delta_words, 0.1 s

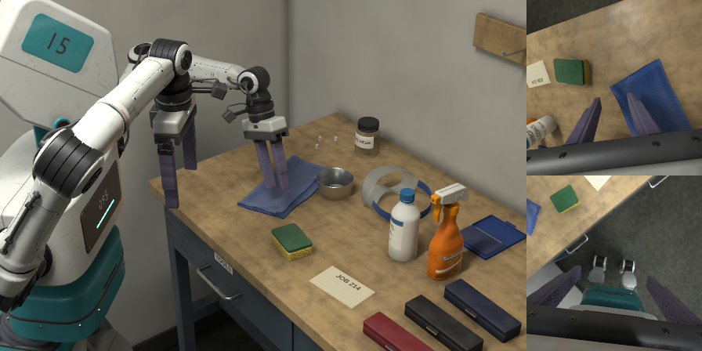R -176 797 1272, 0 100 0, -17 0 -99, 128. L 10 1021 1611, 20 93 -30, -55 36 75, 51. Camera 1981, -1 53 85, 100 2 0

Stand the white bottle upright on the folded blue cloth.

R right 0 L right 4 up 14 near 4 tipnear 5 ccw 6 tipleft 1 open 29
